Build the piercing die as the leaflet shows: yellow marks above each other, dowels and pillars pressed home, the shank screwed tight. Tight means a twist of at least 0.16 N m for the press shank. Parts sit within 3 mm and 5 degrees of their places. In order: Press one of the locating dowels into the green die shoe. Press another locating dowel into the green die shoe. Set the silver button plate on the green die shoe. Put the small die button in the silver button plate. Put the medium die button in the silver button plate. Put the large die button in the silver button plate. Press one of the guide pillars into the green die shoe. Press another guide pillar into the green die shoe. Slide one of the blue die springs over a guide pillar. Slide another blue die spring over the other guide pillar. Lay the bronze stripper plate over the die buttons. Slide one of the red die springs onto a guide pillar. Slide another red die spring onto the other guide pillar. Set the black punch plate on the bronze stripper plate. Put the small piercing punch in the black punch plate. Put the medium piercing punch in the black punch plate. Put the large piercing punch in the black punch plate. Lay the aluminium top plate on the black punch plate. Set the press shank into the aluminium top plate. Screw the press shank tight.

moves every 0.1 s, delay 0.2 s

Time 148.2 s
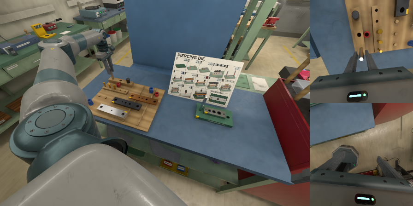C549 R617608252500600500574500433128e652577183 L415638448500600500466500406026e403559364 E542548

L500498498
hold
hold
hold
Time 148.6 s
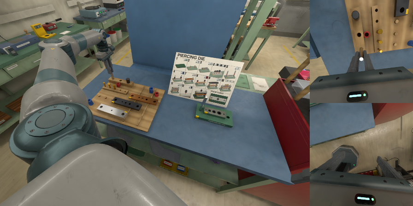C549 R617608252500600500574500433128e652577183 L415638448500600500466500406018e404559364 E542548

L500492498
L500484499
L501470499
L503458498
L509451497
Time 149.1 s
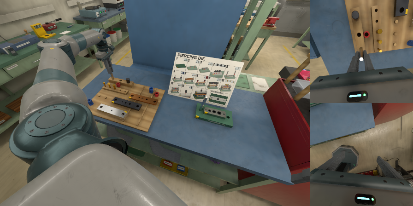C549 R617608252500600500574500433128e652576183 L415636447500600500466500406018e403558363 E542548

L518450496
Re500502502 L532458494e505486503
L546466492
L559477489
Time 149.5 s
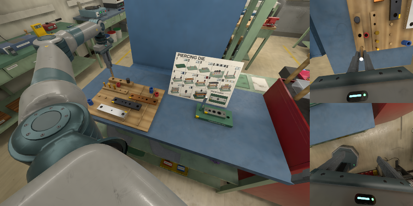C549 R617608252500600500574500433128e652577183 L419622447500600500466500406018e403554363 E542548

L568485487
L573492485
L575496483
L575499481
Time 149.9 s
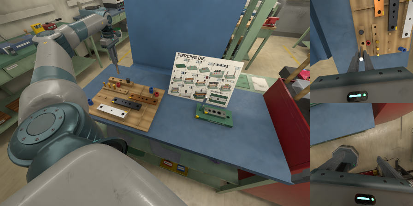C549 R617608252500600500574500433128e652577183 L436615445500600500466500406018e406552365 E542548

L575500480
L575500479
L575500479e532498514
L575500477e534497514
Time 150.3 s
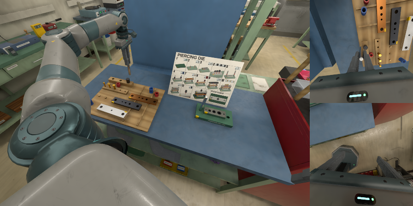C549 R617608252500600500574500433128e652577183 L459615439499600500466500406018e413553369 E542548

L574501476
L574501475
L573500474
L573500472
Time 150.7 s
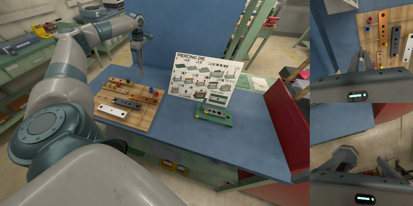C549 R617608252500600500574500433128e652577183 L482616433500600500466500406018e423552373 E542548

L572500471
L572501470
L571501469e548499509
L571501467e551498508
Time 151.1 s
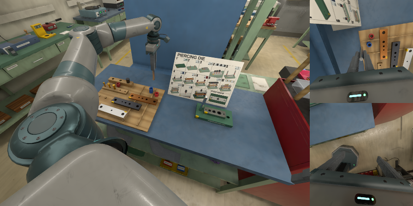C549 R617608252500600500574500433128e652577183 L504617425500600500466500406018e436552376 E542548

L570501466
L569501465
L569501464
L568501463
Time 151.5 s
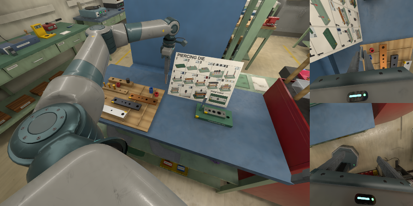C549 R617608252500600500574500433128e652577183 L526618415500600500466500406018e451552379 E542548

L568501462
L567500461
L566500460
L565500459
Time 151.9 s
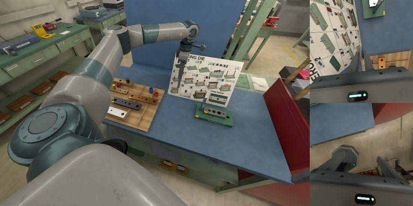C549 R617608252500600500574500433128e652577183 L547619404500600500466500406018e468552379 E542548

L564501457e562500488
L564501456e561500485
Re500499500 L563501455e562500482
L562501454e561502479
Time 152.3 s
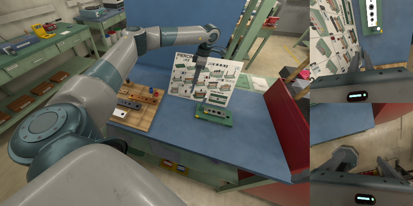C549 R617608252500600500574500433128e651577183 L567620392499600500466500406018e486553375 E542548

L561501454e561503476
Re500503503 L560501453e561502472
L559501452
L557503452
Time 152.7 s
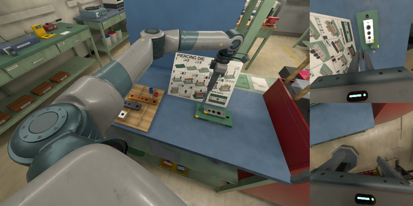C549 R617609252500600500574500433128e651577183 L587621378500600500466500406018e504554369 E542548

L553504454
L546508459
L538513465
L528519474
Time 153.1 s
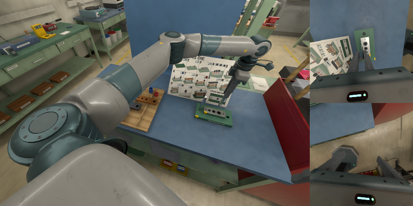C549 R617608252500600500574500433128e651576184 L604622363499600500466500406018e521554359 E542548

L520524481
L511523488
L504518494
L501510497
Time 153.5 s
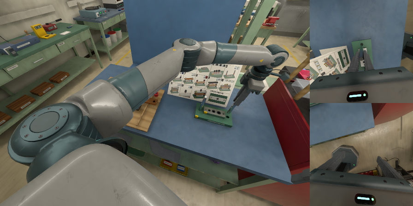C549 R616608252500600500574500433128e651576184 L614628355500600500466500406018e529558353 E542548

L499504499
hold
hold
hold
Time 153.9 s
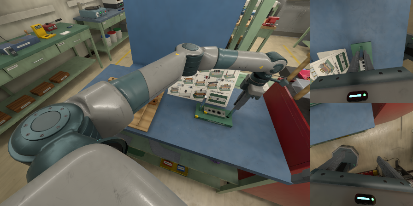C549 R616608252500600500574500433128e651576184 L615632354500600500466500406018e529559352 E542548

hold
hold
L497498500
L496498501
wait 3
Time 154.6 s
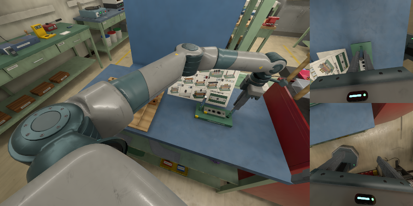C549 R616608252500600500574500433128e651576184 L614633355500600500466500406018e529559352 E542548

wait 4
L498501500
L499505500
L499508500
L499509500
L498509500
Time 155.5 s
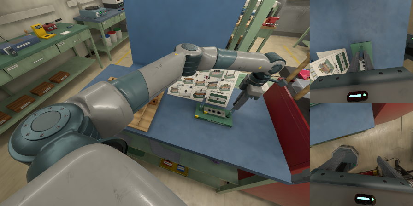C549 R616608252500600500574500433128e651576184 L614634355500600500466500406018e529560352 E542548

L498509499
L498510499
L498509500
L498508500
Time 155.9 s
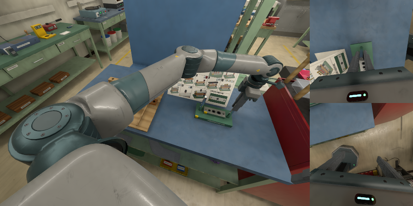C549 R616608252500600500574500433128e651576184 L614637355500600500466500406018e529562352 E542548

L498507500
hold
L498506500
hold
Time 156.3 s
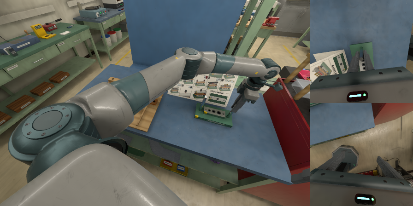C549 R617608252500600500574500433128e651577184 L615639355500600500466500406018e529563352 E542548

L498505500
L498503500
L498500500
L498498500
L498497500
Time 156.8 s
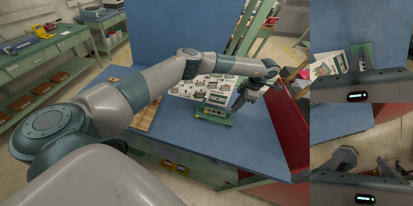C549 R617608252500600500574500433128e651577184 L615639355500600500466500406018e530563352 E542548

hold
hold
L498497500500500500527
hold
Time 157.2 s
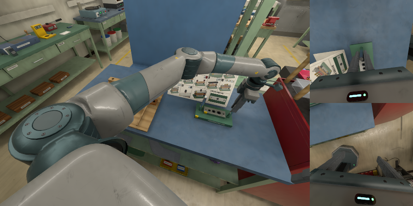C549 R617608252500600500574500433128e651576184 L614639355500600500466500406018e529563352 E542548

hold
hold
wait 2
L498493499
L498485500
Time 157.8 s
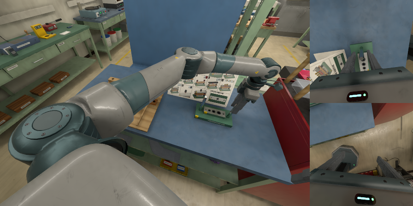C549 R617608252500600500574500433128e651576184 L614638355500600500466500406045e529563352 E542548

L499471500
L498460500
L495452501
L489450504
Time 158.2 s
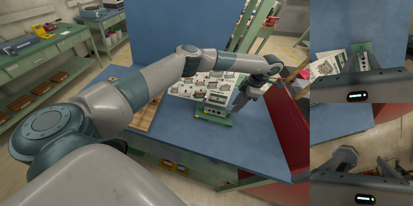C549 R617608252500600500574500433128e651576184 L615632355500600500466500406045e529559352 E542548

L477457510
L463466517
L449480525
L439491529
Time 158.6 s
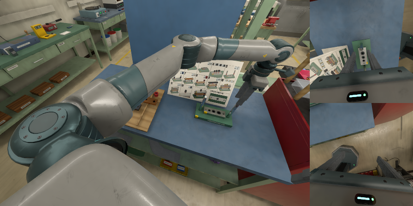C549 R616608252500600500574500433128e651577184 L608618358500600501466501406045e523551357 E542548

L433501531
L430506532
L429509533
L429511533
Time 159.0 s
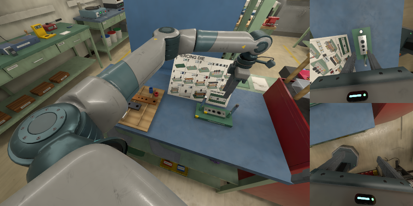C549 R617608252500600500574500433128e651576184 L591617367501600501466501406045e505551368 E542548

L430511533
L430511533
L430510533
L430510532e436505511
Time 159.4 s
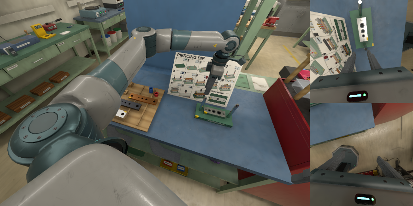C549 R617608252500600500574500433128e651576183 L570620377501600500466501406045e484553376 E542548

L430510532e437504508
L430510532e438503504
L430510532
L430510533
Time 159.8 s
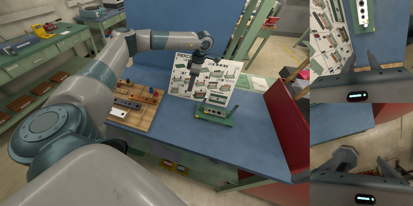C549 R617608252500600500574500433128e652577183 L549624387500600500466500406045e463554379 E542548

L430510533
L431510533
L431510532
L431511532
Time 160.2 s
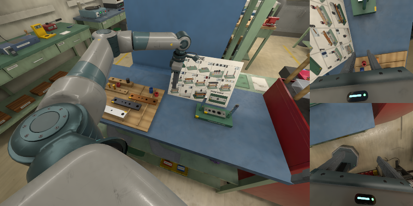C549 R617608252500600500574500433128e652577183 L528627398500600500466500406045e444556378 E542548

L434513531
L438515529
L445519525e467504490
L454524521e476506492
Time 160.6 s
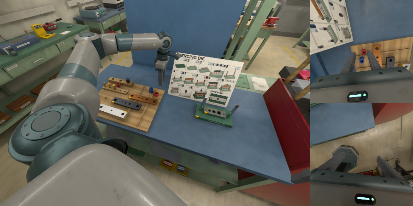C549 R617608252500600500574500433128e652577183 L508632408500600500466500406045e429558375 E542548

L466529515e484508494
L476531510e491510496
L485528506e496507498
L492521503e501506500
